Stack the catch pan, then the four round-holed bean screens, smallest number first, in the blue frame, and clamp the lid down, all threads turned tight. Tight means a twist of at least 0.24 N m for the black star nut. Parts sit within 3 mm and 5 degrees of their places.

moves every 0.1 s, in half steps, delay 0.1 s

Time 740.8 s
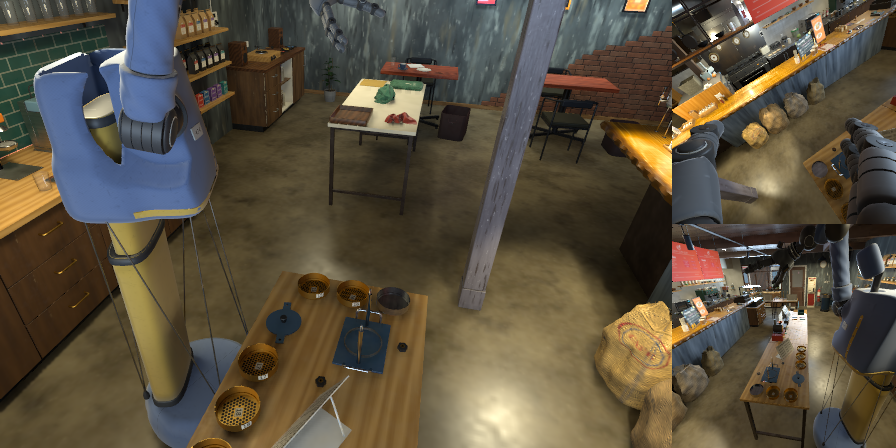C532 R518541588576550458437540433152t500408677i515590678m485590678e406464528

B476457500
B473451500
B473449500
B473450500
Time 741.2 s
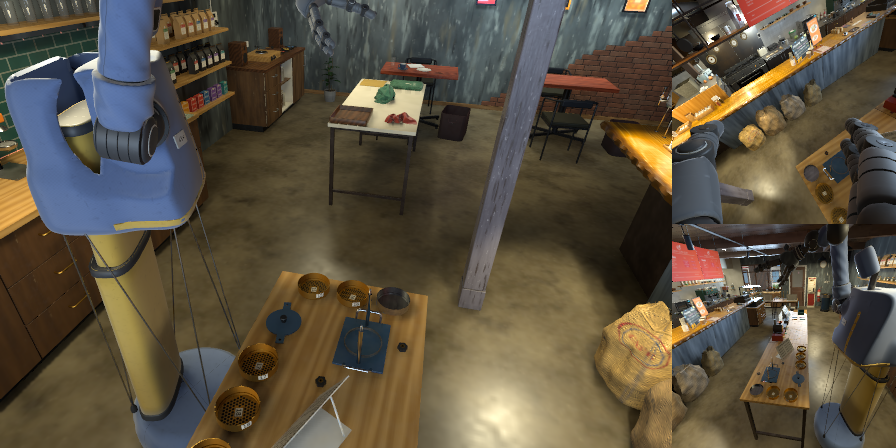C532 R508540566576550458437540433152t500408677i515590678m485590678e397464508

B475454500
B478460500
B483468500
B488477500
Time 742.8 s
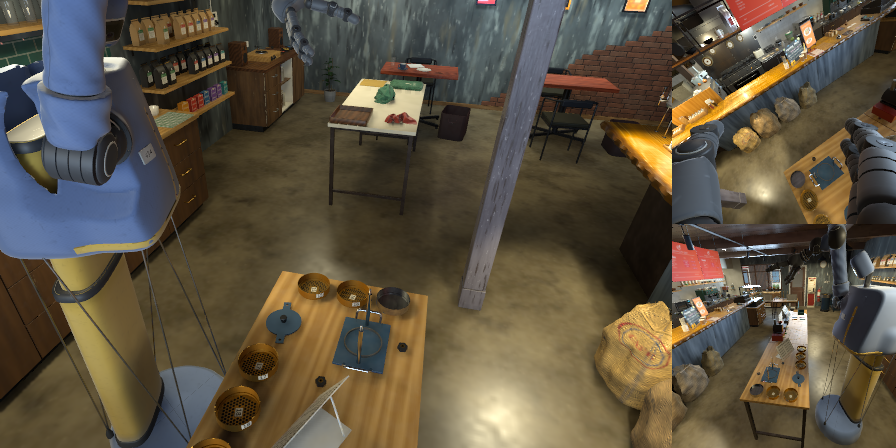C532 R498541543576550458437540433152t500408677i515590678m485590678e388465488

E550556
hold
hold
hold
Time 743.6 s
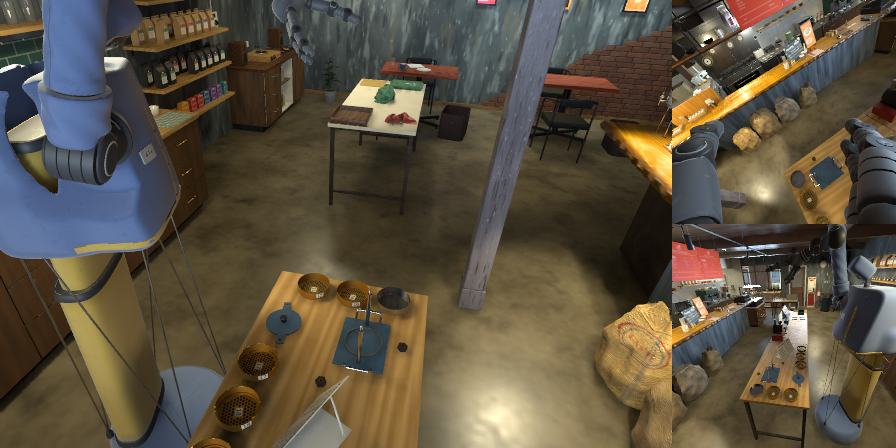C532 R498541543576550458437540433152t500408677i515590678m485590678e388464488

R505516503508502501500t500505500i500495500m500495500e499500504
R511532506516506499500e497500507
R515538508520508501500t500504500i500496500m500496500e514504500
R518542509522508500500t500502501i500498501m500498501e538510486
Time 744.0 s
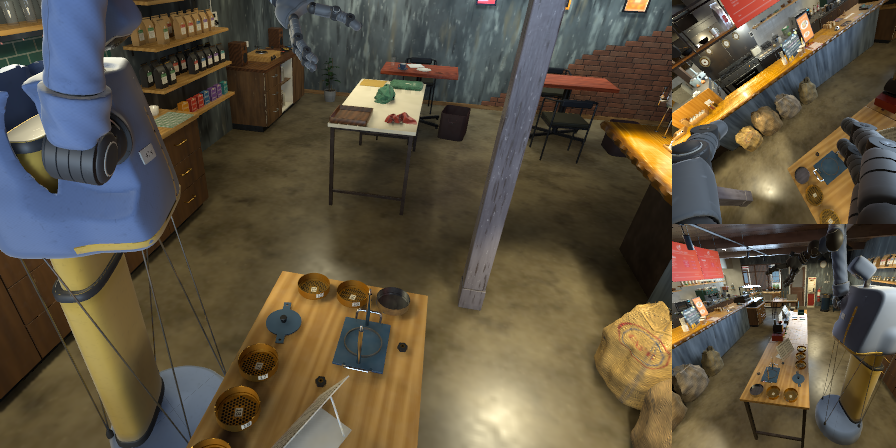C532 R500546544575553460435545439149t500413677i515585678m485585678e388464489

R526562508531512503500t500509503i500493502m500493502e564518473
R534582509541518503500t500501500i500499500m500499500e585526463
R540596510547522504500t500507502i500494501m500494501e599536461
R540602511549526504500t500497498i500502498m500502498e605542458
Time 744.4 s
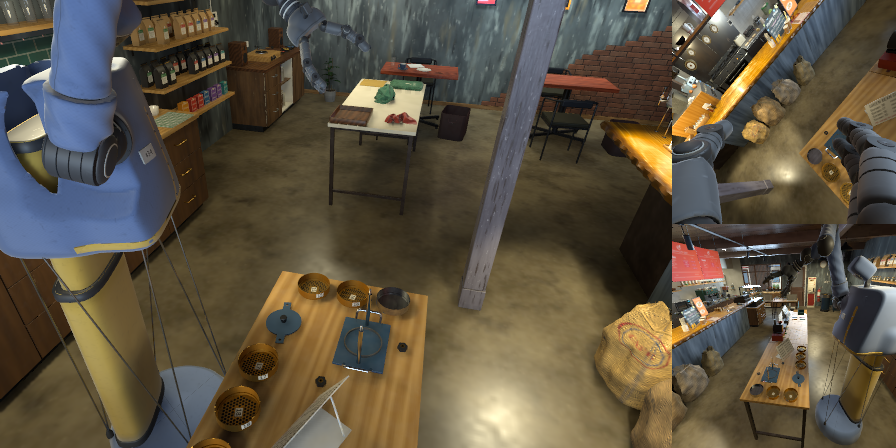C532 R507561545570563467429557460139t500419678i515580679m485580679e400468485

R541606513548530506500t500502500i500499500m500499500e607550458
R538604512548532508500t500496498i500504499m500504499e607556458
R537606512546534509500e604562456
R536606510546536509500i500502499m500502499e602568457
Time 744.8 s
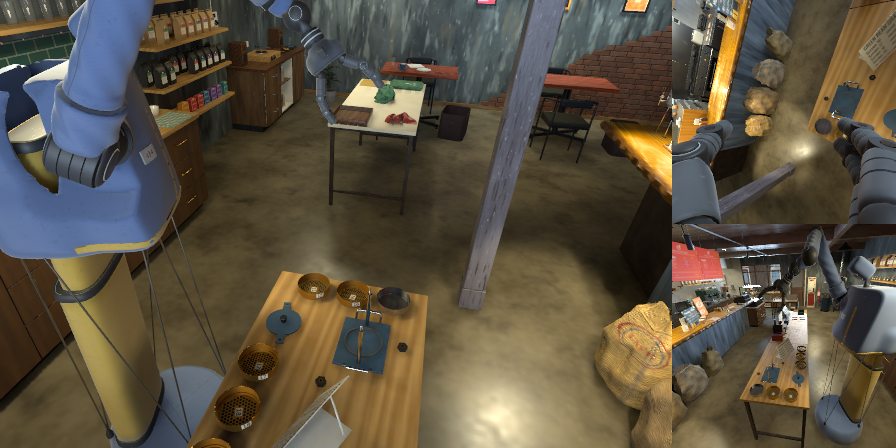C532 R516584547560577477421561499140t500418678i515581679m485581679e421478477

R537610512544538509500e601574459
R536606510540538510500e600582457
R532594509534536511500e596586458
R526580508530532509500
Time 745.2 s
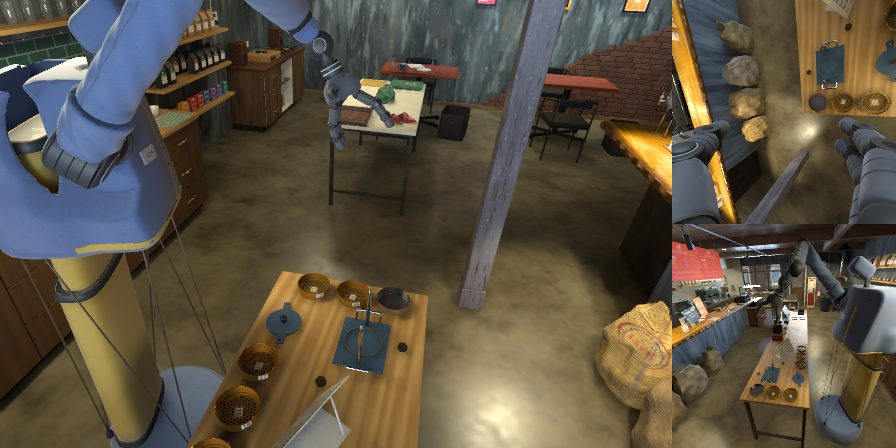C532 R526611549547587487424548544143t500416677i515582678m485582678e447497467

R522574509528530508500
R524586510530536509500
R530602511533544513500e575592473
R536614508533550515500e573600478
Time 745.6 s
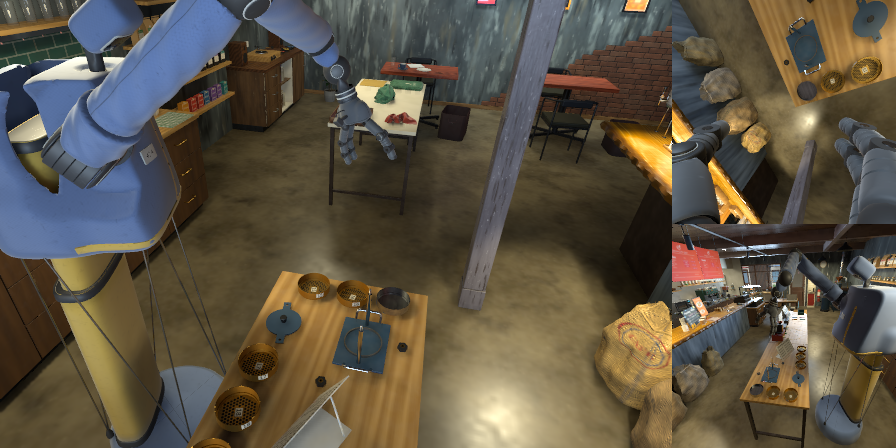C532 R531627551539592494435533568143t500416677i515582678m485582678e458509463

R536616510531552515500e569604476
R534616509529552515500e565608479
R530612509527552516500e561610480
R528612510525554516500e556612483
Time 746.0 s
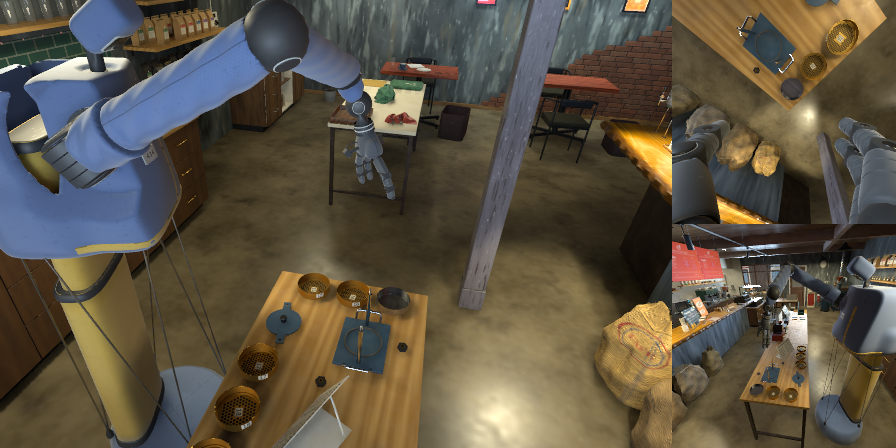C532 R539652552527596502465508593143t500416677i515582678m485582678e472529459

R528616510523556516500e551614487
R528618510521558519500e545616492
R528618510519558519500e542618495
R528618510517558517500e536618500
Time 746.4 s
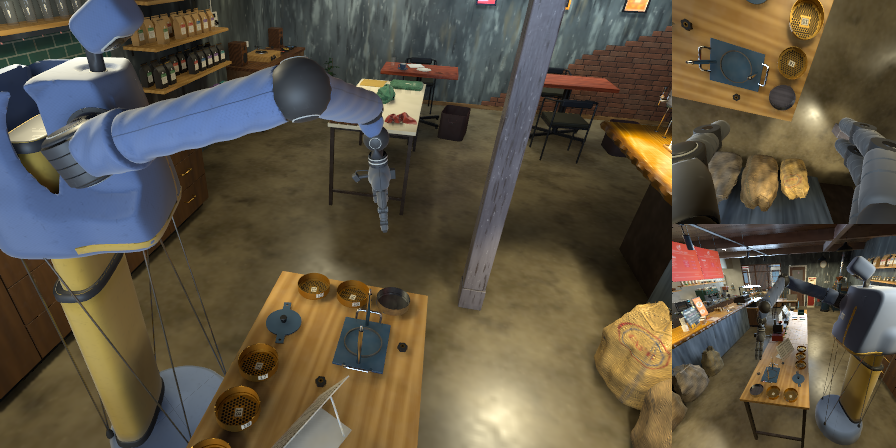C532 R546678554515598509507490599143t500416677i515582678m485582678e483553457

R528618508515560518500e531618503
R526618508513560518500e528622511
R524618508511560518500e523620516
R524620508507560519500e518618525
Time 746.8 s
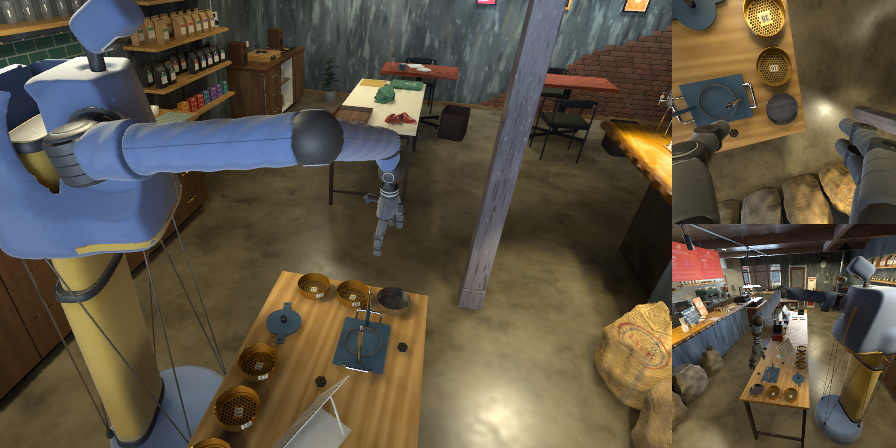C532 R552704556506599514551485585143t500416677i515582678m485582678e490577458

R524622508505560519500e515620532
R524622510503562520500e509618539
R522620509503560518500e505616544
R518610509500552514500e500606549
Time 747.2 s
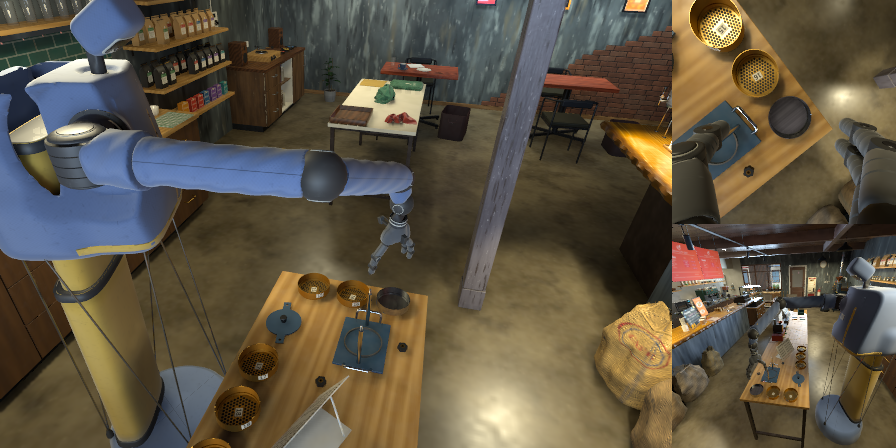C532 R558735557496598518588495547143t500416677i515582678m485582678e493608467

R517596507500540510500e497590553
R511588506499522506500e495578554
R511568504e495558545
R509556505e494546537
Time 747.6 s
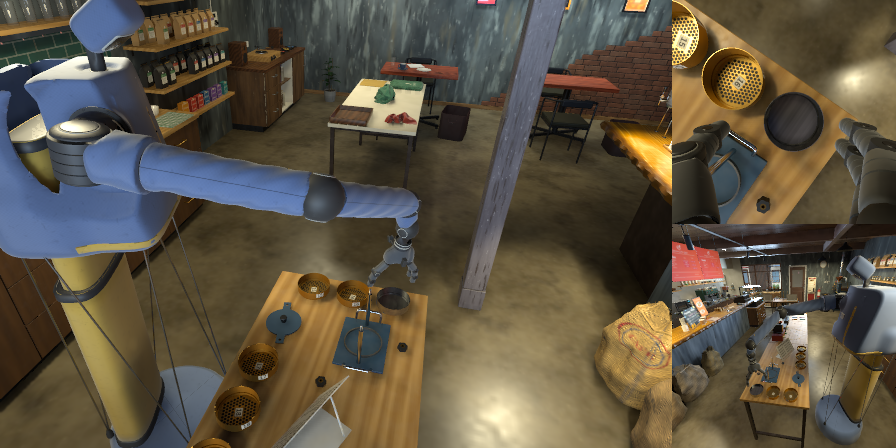C532 R562752558493598518595502530143t500416677i515582678m485582678e492620475

R505552505e494542537
R503536504
R500520502
R503510504
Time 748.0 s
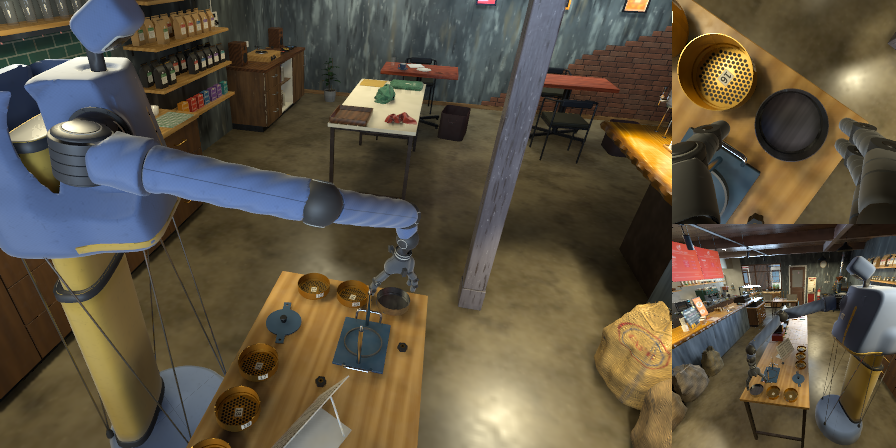C532 R563762558493598518595501530143t500416677i515582678m485582678e491628481

R500510502
R498506502
hold
hold
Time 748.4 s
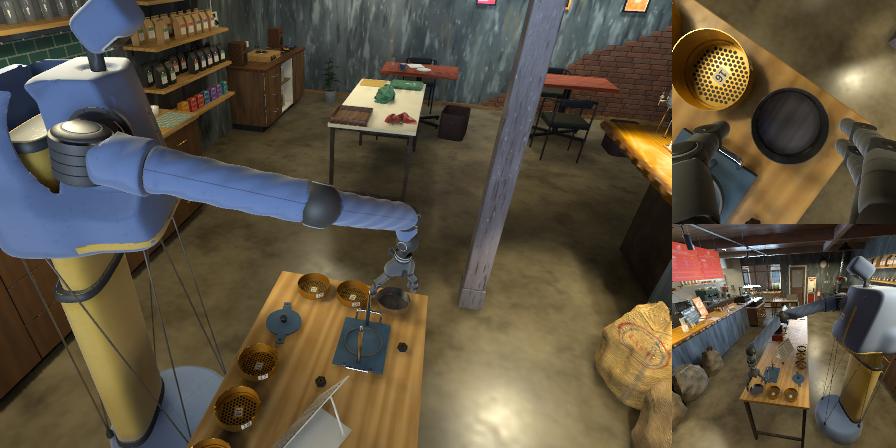C532 R564764558494598519595500530143t500416677i515582678m485582678e491630482

hold
hold
hold
R494494501
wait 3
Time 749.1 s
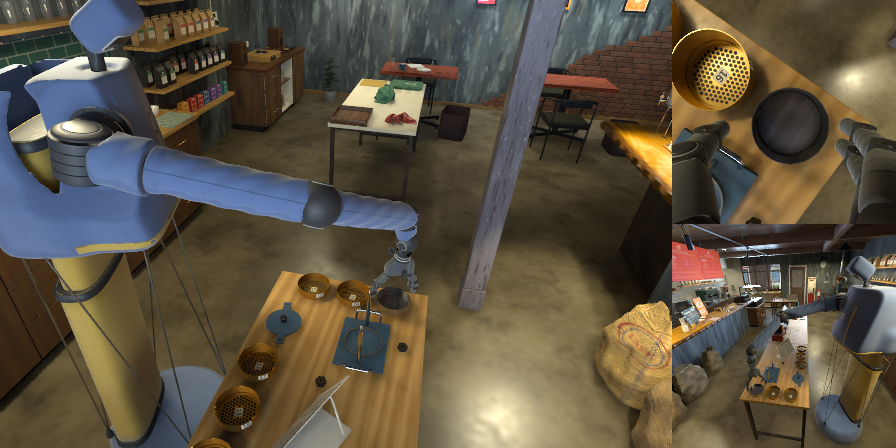C532 R564764558494598518595500530143t500416677i515582678m485582678e491630482

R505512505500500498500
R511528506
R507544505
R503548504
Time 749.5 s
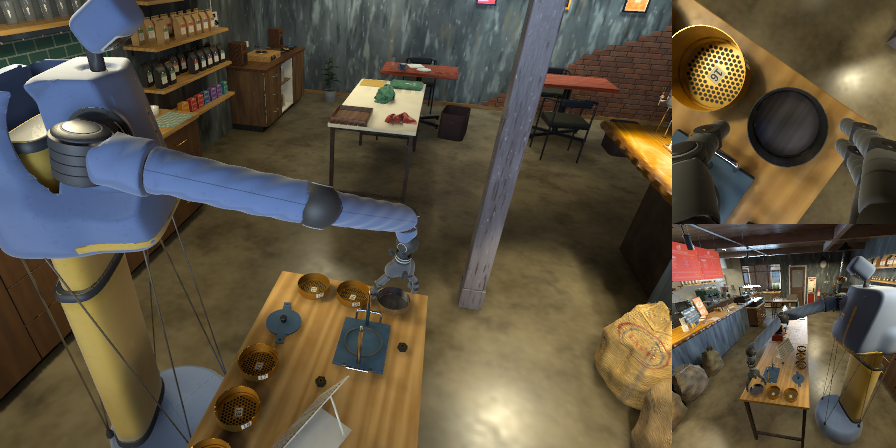C532 R565768559494598518595500530143t500416677i515582678m485582678e490634487

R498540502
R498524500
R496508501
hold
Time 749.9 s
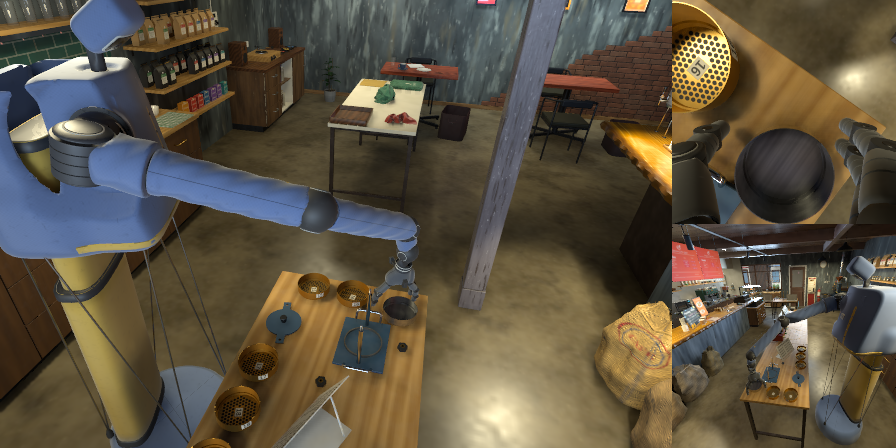C532 R566776559494598518595500530143t500416677i515582678m485582678e489639490

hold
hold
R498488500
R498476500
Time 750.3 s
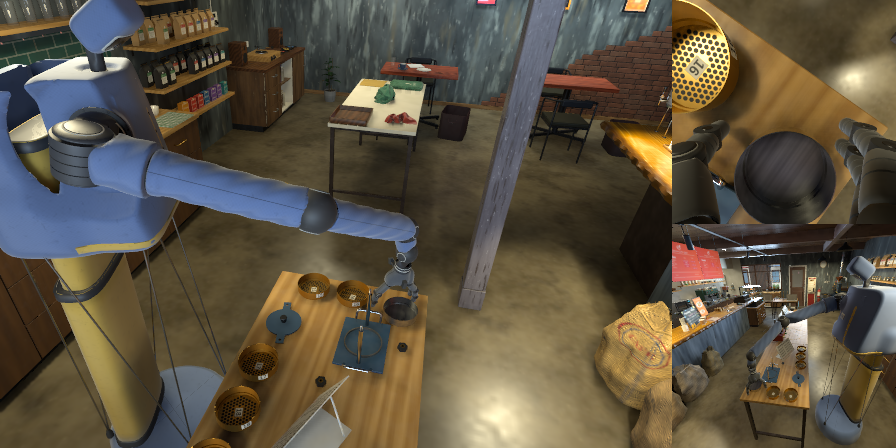C532 R566776559495598518595500530143t500416677i515582678m485582678e489639490

R498462500
R496454501e507472495
R498450500
R498452502
